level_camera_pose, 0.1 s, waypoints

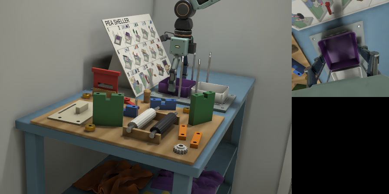R 143 362 1292, -1 100 0, 41 0 91, 115. Base. Camera 1262, 2 31 95, 100 -6 0
R536591573499600500541500591115 B500500500

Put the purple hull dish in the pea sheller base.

R536591573500600500540500592138
